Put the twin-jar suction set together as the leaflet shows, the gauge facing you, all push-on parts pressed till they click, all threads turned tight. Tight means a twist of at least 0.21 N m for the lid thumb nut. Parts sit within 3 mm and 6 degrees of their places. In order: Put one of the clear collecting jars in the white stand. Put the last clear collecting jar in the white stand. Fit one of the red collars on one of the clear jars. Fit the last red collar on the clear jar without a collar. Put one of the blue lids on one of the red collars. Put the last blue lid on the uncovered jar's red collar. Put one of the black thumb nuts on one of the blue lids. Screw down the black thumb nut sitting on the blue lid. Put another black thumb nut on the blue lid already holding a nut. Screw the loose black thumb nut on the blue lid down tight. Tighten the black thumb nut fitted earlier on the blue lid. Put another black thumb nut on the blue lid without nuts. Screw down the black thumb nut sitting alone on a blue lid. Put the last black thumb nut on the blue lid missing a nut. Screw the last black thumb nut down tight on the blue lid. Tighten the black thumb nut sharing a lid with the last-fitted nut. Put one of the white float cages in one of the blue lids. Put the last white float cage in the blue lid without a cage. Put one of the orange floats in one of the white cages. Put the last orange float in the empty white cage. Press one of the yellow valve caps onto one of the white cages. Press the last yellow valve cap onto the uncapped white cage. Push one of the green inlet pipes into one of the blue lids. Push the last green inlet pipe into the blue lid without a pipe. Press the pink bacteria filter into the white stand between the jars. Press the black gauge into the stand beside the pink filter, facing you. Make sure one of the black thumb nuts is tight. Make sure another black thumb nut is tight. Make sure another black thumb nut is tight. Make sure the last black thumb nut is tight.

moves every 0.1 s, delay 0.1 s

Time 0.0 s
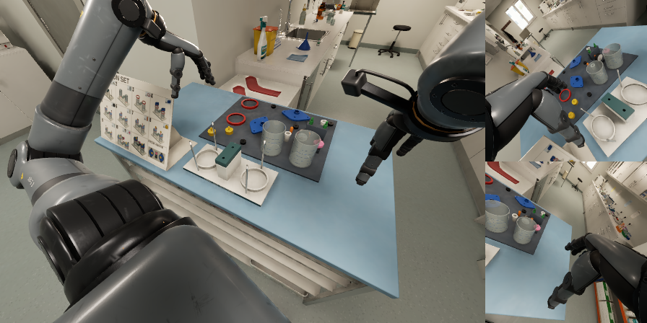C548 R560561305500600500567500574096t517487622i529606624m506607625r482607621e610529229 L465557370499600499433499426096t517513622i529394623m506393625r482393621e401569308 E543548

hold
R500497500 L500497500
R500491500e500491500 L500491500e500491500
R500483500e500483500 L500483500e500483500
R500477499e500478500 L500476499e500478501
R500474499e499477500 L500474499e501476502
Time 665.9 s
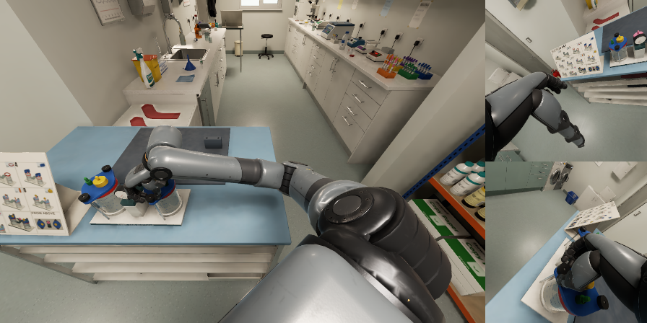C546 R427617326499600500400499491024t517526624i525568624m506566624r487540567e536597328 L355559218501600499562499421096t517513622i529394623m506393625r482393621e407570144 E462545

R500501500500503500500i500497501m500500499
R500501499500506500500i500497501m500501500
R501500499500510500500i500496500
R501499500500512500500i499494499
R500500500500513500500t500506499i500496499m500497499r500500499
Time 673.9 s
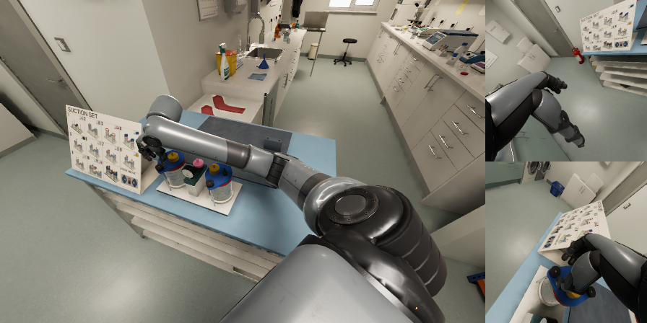C546 R424608360500600500409500542038t516519623i526574625m506574624r487540567e528592331 L355559218501600499562499421096t517513622i529394623m506393625r482393621e407570144 E462545

R497515499r500501500
R498514499r500500501
R499513500
R500512500r500499500
R501507500
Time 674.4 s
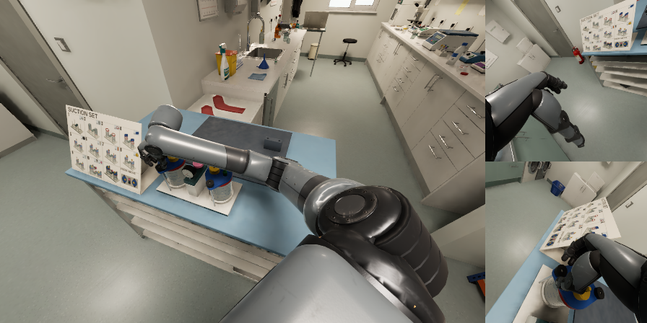C546 R423615359500600500409500542036t517520623i526573625m506573624r487541567e528595330 L355559218501600499562499421096t517513622i529394623m506393625r482393621e407570144 E462545

hold
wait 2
Rt500504500i500495500m500495500
R500500499501500500500
Rt500504500i500495500m500495500
R500500500500501500500t500503500i500495500m500495500
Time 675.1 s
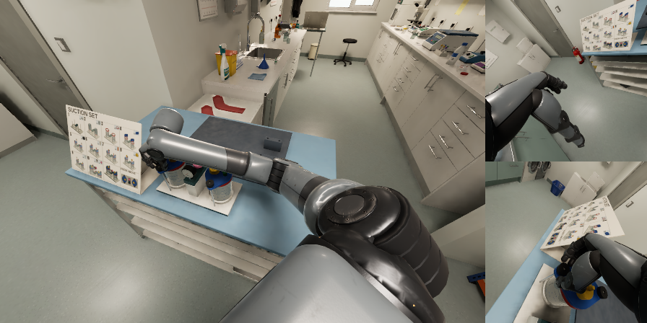C546 R423617359500600500409500542030t517523623i526569625m506569624r487540567e529595329 L355559218501600499562499421096t517513622i529394623m506393625r482393621e407570144 E462545

Rt500503500i500495500m500495500
R500500500500501500500t500503500i500495500m500495500
R500500500500501500500t500501500i500499500m500495500
R500500500500503500500t500499500m500498500
R500500500500507500500t501511498i499493498m500495498r500500499
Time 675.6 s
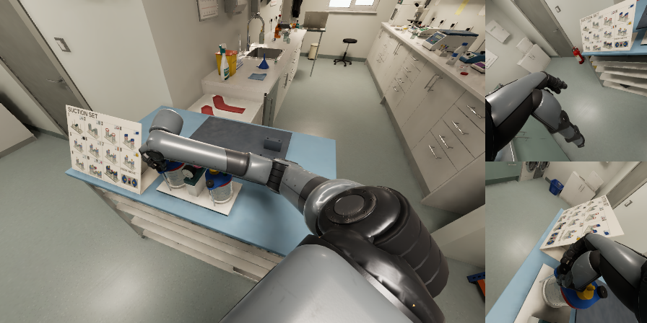C546 R423617359500600500410500544022t516525623i525565625m506563625r487540567e529596329 L355559218501600499562499421096t517513622i529394623m506393625r482393621e407570144 E462545

R500500499500511500500t503523493i499488496m500491495r500500497
R500500499500512500500t503524493i499488496m500490495
R500500500500512500500i499488496m500489495r500500497
R500500500500513500500t505526492i499487496m500487495r500500497
R500500500500513500500t506529490i499486496m500486494r500500497
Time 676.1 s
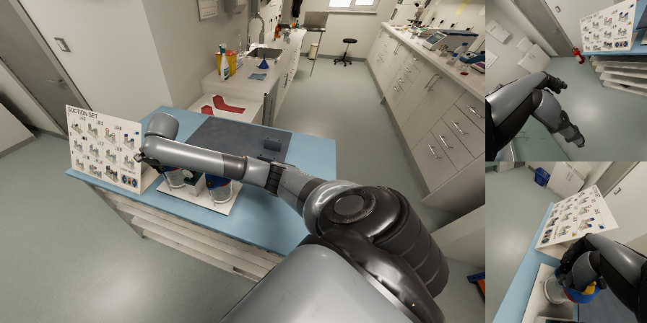C546 R423617359500600500419500559019t515527623i525562624m506563624r487540564e527597328 L355559218501600499562499421096t517513622i529394623m506393625r482393621e407570144 E462545

R501500501500513500500t507532488i499485495m500484493r500500497
R501500501500512500500r500500497
R501500501501509500500t509531488
R501500501501507500500m500483492r500501498
R501500500499498500500
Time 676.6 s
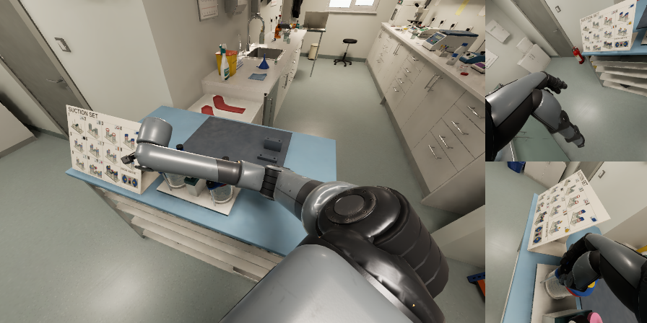C546 R423617359500600501434499575018t512528623i525561624m506563625r487540559e524598326 L355559218501600499562499421096t517513622i529394623m506393625r482393621e407570145 E462545

R501500501499495500500
Rt511531488r500501499
hold
hold
R502500501500505500500r500501499
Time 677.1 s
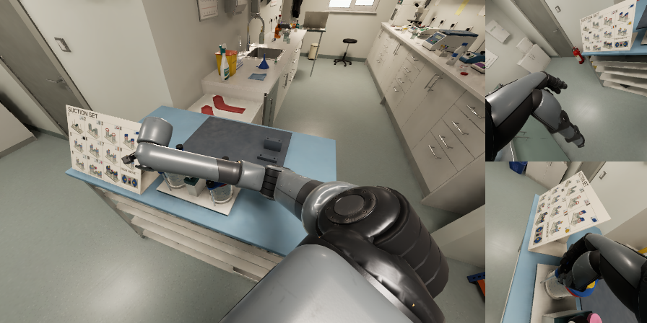C546 R423617359500600500432500573018t515528623i525561624m506563625r487542557e524598326 L355559218501600499562499421096t517513622i529394623m506393625r482393621e407570145 E462545

R502500502500508499500
R502500502500509499500
R502500502500509500500
R502500502500508500500
R503500502500507500500
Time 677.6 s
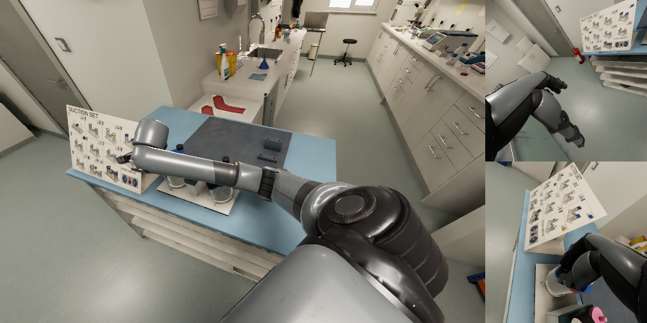C546 R423617359500600500442500581017t514528623i525561624m506563625r486543557e522599325 L355559218501600499562499421096t517513622i529394623m506393625r482393621e407570145 E462545

R503500502500505500500
hold
Rt511531488
R501500501500500500500
hold
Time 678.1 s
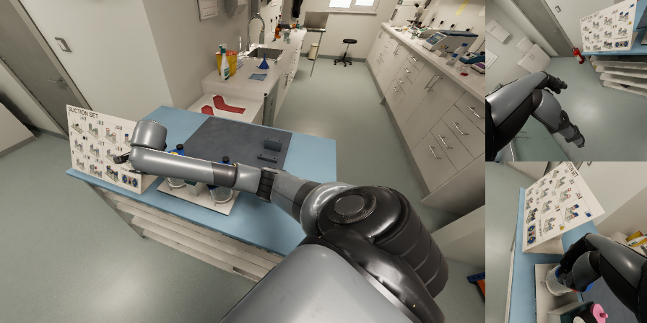C546 R423617359500600500445500583017t514528623i525560624m506563625r486543557e522599325 L355559218501600499562499421096t517513622i529394623m506393625r482393621e407570145 E462545

hold
R502500501
hold
R501500500500500500500t512531487i499487495
hold
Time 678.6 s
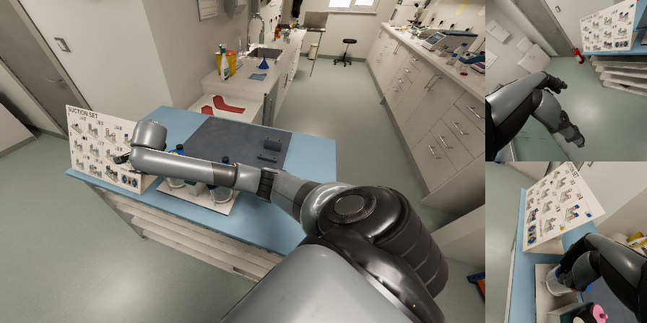C546 R423617359500600500444500583017t514528623i525560624m506563625r486543557e522599325 L355559218501600499562499421096t517513622i529394623m506393625r482393621e407570145 E462545

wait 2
Rt506519494i499492497m500489495
R501500501500502500500t501503499i500499499m500498499
Rt500499500i500501500m500501500
Rt500499500i500502500m500501500
Rt501499500i500502500m500501500
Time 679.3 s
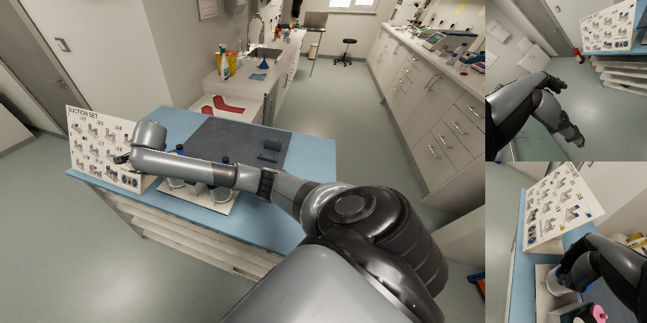C546 R423617359499600500444499583021t515526623i525562624m506565625r486543557e521599325 L355559218501600499562499421096t517513622i529394623m506393625r482393621e407570145 E462545

Rt501498500i500502500m500502500
Rt501494500i501509500m500507500r500499503
Rt501492500i501513500m500508500r500498506
Rt501495500i501511500r500498507
Rt500498500i500504500r500499506
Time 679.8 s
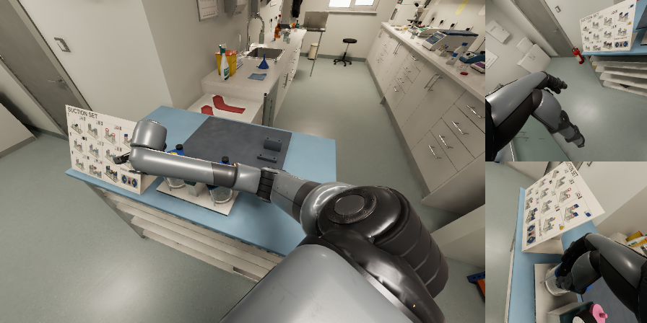C546 R423617359500600500445500583037t517519623i526573624m506572625r487541561e521599324 L355559218501600499562499421096t517513622i529394623m506393625r482393621e407570144 E462545

Rr500500504
R500499500t500501500i500498500r500500503
hold
R501498500
R501494500
R501483502500498500500
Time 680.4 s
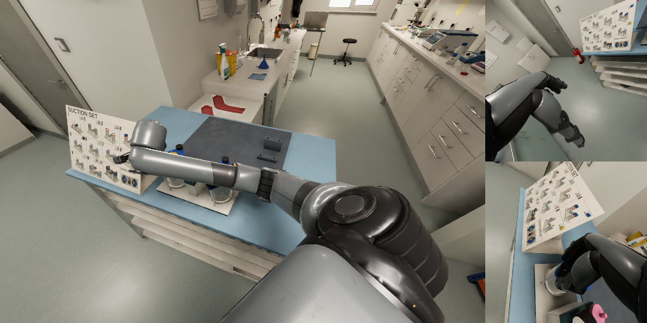C546 R423617359500600500445500583038t517519623i526574624m506574625r487540566e521599325 L355559218501600499562499421096t517513622i529394623m506393625r482393621e407570144 E462545

R503474508500495500500
R509473522500491500500
R515477534499488500500
R518484542499487500500
R519491544500486500500
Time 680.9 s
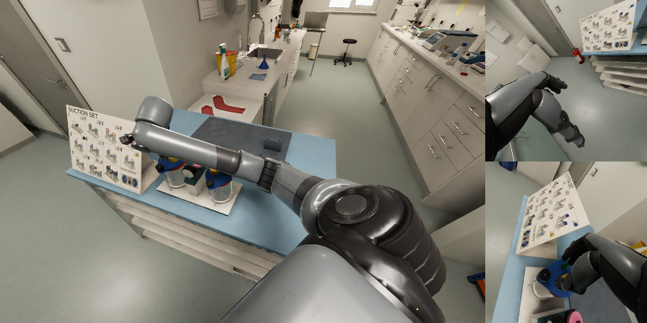C546 R426605368500600500435500576038t517520623i526574624m506574625r487540567e523594329 L355559218501600499562499421096t517513622i529394623m506393625r482393621e407570145 E462545

R518498542500487500500
R515506535500489500500
R509513523501492500500
R504514511501495501500
R502508503
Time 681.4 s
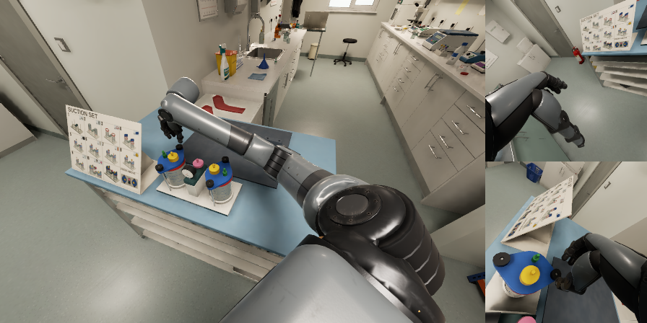C546 R434606387500600500420500559038t517520623i526574624m506574625r487540567e528588333 L355559218501600499562499421096t517513622i529394623m506393625r482393621e407570144 E462545

R501503501500499500500
R500500500
hold
hold
R499506500i500499500m500499499
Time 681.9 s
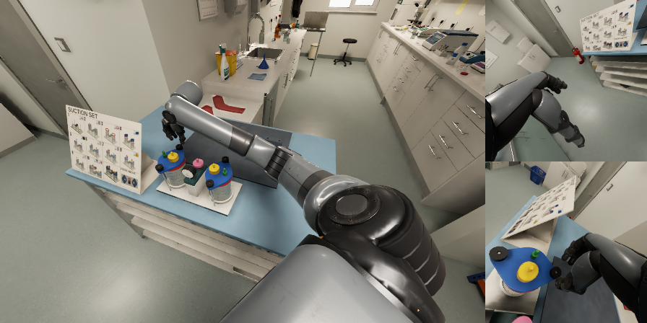C546 R435608388500600500418500557038t517520623i526574624m506574625r487540567e529589333 L355559218501600499562499421096t517513622i529394623m506393625r482393621e407570144 E462545

R498513500t500502500m500498499
R499515500t501507500i500497500m500496499r500500498
R499514499t500501500i500500501m500499500r500499500
R500513499m500501500r500500501
R501512500i500501500r500500501
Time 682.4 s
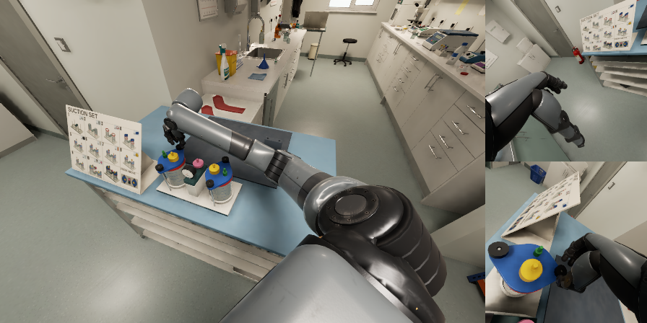C546 R434615388500600500418500557032t517523623i526572625m506571624r487540566e529591332 L355559218501600499562499421096t517513622i529394623m506393625r482393621e407570144 E462545

hold
R500502500
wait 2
R500499500t500502500i500497500m500498500
Rt500504500i500495500m500496500
R500499500500501500500
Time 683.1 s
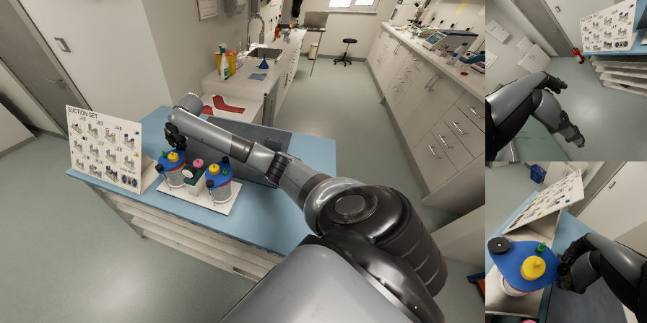C546 R434617388500600500418500557034t517522623i526571625m506572624r487540567e529592331 L355559218501600499562499421096t517513622i529394623m506393625r482393621e407570144 E462545

Rt500504500i500495500m500496500
Rt500503500i500495500m500496500
R500500500500501500500t500503500i500495500m500496500
R500500500500502500500t500503501i500499500m500496501
R500500500500503500500t500499501m500496501
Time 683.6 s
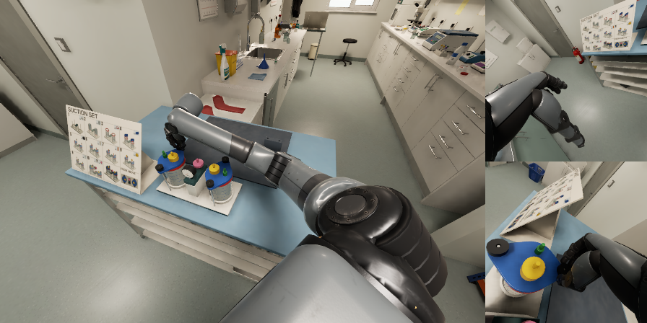C546 R434617388500600500419500559023t517526623i525565625m506566624r487540567e529592331 L355559218501600499562499421096t517513622i529394623m506393625r482393621e407570144 E462545

R500500500500506500500t500498500i500501500m500496500
R500500500500510500500t500507498i500496499m500497499
R500500500500512500500t502519495i499490498m500493497r500500498
R500500500500513500500t502520494i499489497m500492496r500500497
R500499500501513500500t503522494i499489497m500491496
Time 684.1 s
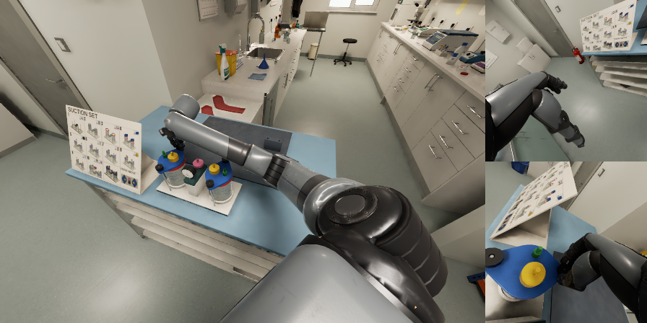C546 R434617388500600500430500571019t516528623i525564625m506562624r487540566e528593330 L355559218501600499562499421096t517513622i529394623m506393625r482393621e407570144 E462545

R500500500501513500500t504523493i499488496m500491496r500500497
R500500500500513500500t505524492m500490496r500500497
R500499500500513500500t506527490i499487495m500489494
R500499501500513499500t508530489i499485495m500487494r500500497e494498500
R500499501500513499500t509531488
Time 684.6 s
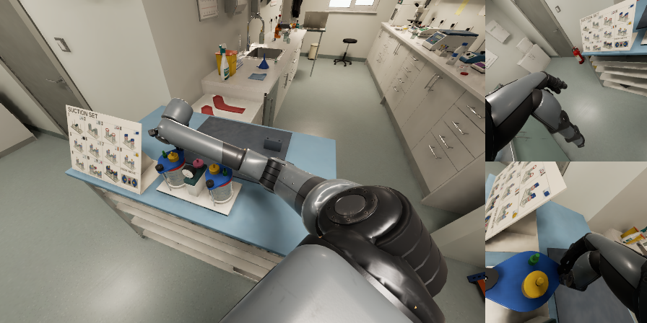C546 R434617388500600500449500586017t512529623i525563624m506563624r487540561e525595329 L355559218501600499562499421096t517513622i529394623m506393625r482393621e407570144 E462545

R501499501500513500500t511531488m500486494r500501497
R501499501500512500500i499486495
R500500500500495500500
Rt513532487r500501498
hold
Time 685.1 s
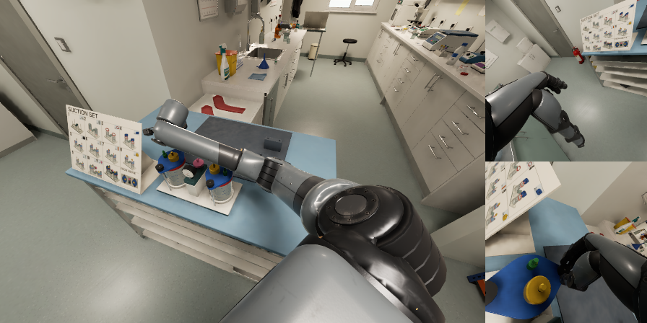C546 R434617388500600500456500590017t512529623i525562624m506562624r487541558e523594329 L355558218501600499562499421096t517513622i529394623m506393625r482393621e407570145 E462545

R500500500
Rt513532487r500501500
R500500500500503500500
R500500500500507500500
R500500501500508500500
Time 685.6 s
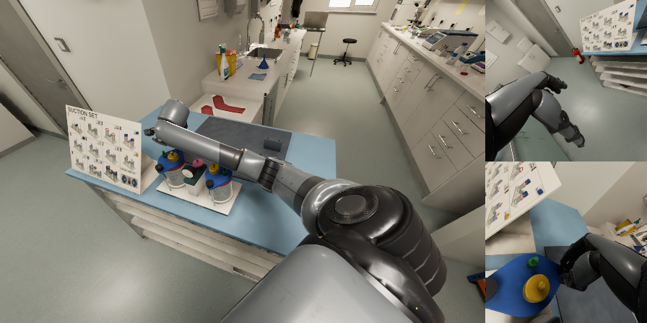C546 R434617388500600500457500590017t513529623i525563624m506562624r486543557e523594329 L355558218501600499562499421096t517513622i529394623m506393625r482393621e407570145 E462545

R500500501500507500500
R500500500500506500500t514532487
R500500500500505500500
hold
R500500500500500500500
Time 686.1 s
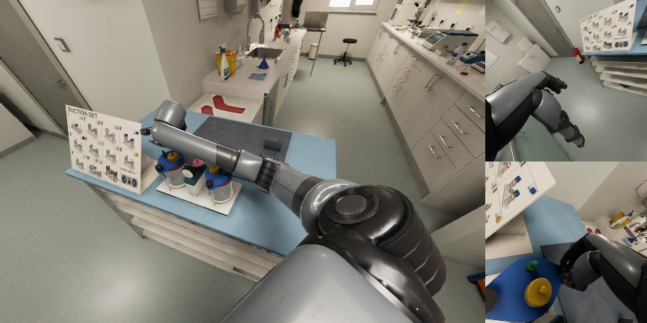C546 R434617388500600500466500594017t513529623i525563624m506562624r486543557e521594328 L355558218501600499562499421096t517513622i529394623m506393625r482393621e407570144 E462545

Rt515532487
hold
R500500500500501500500
hold
Rt512525491i499488496m500490495
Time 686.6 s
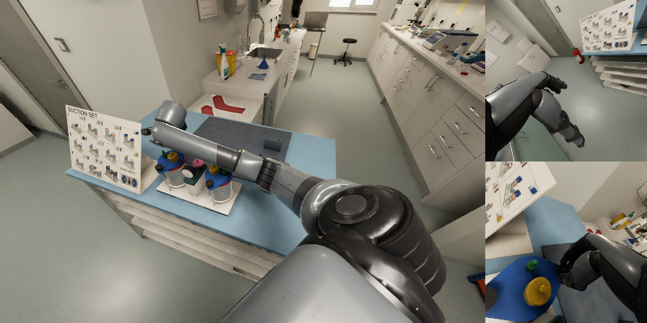C546 R434617388500600500464500593017t514529623i525563624m506562624r486543557e522595328 L355558218501600499562499421096t517513622i529394623m506393625r482393621e407570145 E462545

Rt504509498i500496499m500496499
Rt500499500i500501500m500501500
Rt500499500i500501500m500501500
Rt501498500i500502500m500502500
Rt501498500i500502500m500502500
Rt502495500i501506500m500506500r500499501
Rt503490500i501510500m500510500r500499505
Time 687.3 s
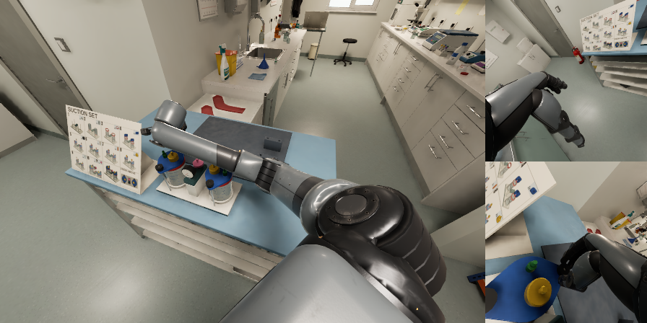C546 R434617388500600500465500594023t513525623i525566625m506565624r486543557e522595328 L355558218501600499562499421096t517513622i529394623m506393625r482393621e407570144 E462545

Rt502493500i501508500r500497506
Rt502497500r500498507
Rr500499505
hold
Rr500500502
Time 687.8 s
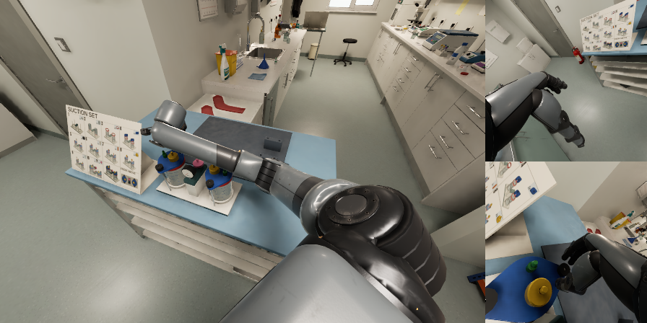C546 R434617388500600500465500594040t516518623i526575625m506575624r487540565e522595328 L355558218501600499562499421096t517513622i529394623m506393625r482393621e407570145 E462545

Rr500500501
hold
R500499500
R500496500
R500485500
R501474499
R504466495
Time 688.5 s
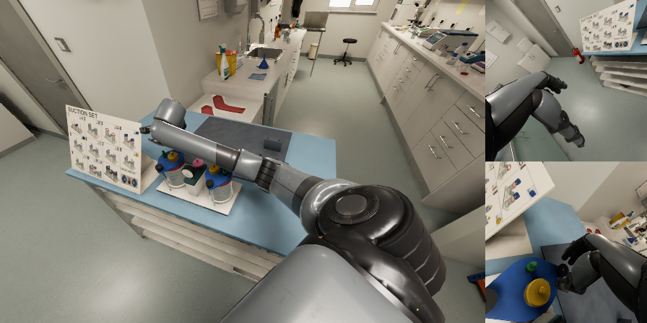C546 R434614388500600500465500594040t517518623i526575625m506575624r487540566e521594329 L355558218501600499562499421096t517513622i529394623m506393625r482393621e407570144 E462545

R509462489
R516460482
R521460475
R523461473
R522464475
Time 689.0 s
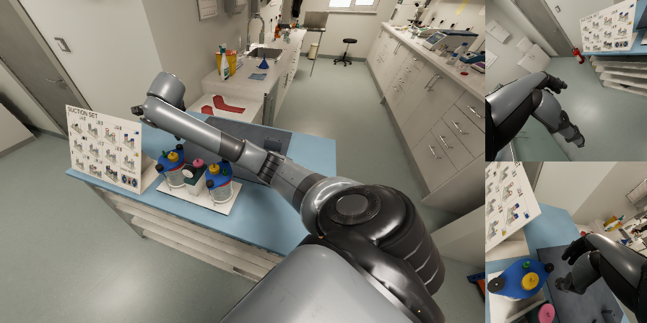C546 R440594381499600501465499594040t517518623i526575625m506575624r487540566e523591331 L355558218501600499562499421096t517513622i529394623m506393625r482393621e407570144 E462545

R518471479e505495504
R512479485
R506489492
R502497498
hold
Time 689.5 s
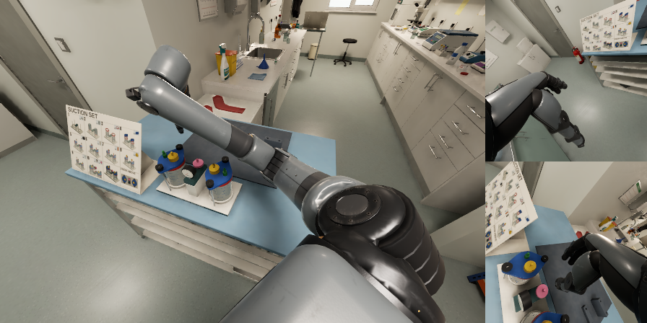C546 R449580371500600501465499594040t517518623i526575625m506575624r487540566e525590332 L355558218501600499562499421096t517513622i529394623m506393625r482393621e407570145 E462545

hold
hold
hold
hold
hold
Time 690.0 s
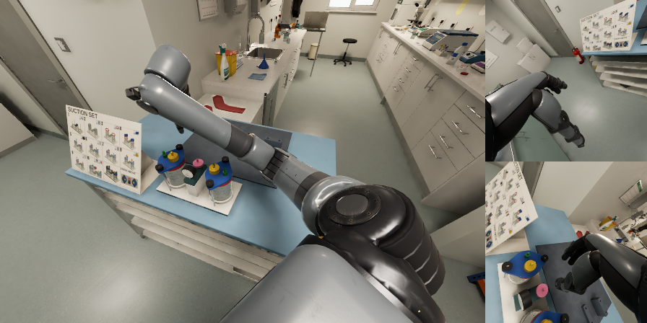C546 R449580371500600500465500594040t517518623i526575625m506575624r487540566e525590332 L355558218501600499562499421096t517513622i529394623m506393625r482393621e407570145 E462545

hold
hold
hold
hold
hold
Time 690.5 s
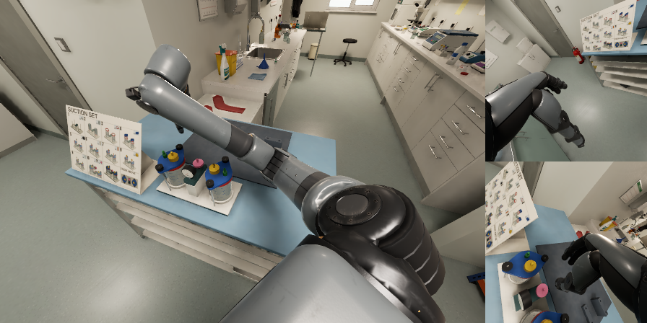C546 R449580371500600500465500594040t517518623i526575625m506575624r487540566e525589332 L355558218501600499562499421096t517513622i529394623m506393625r482393621e407570144 E462545

done
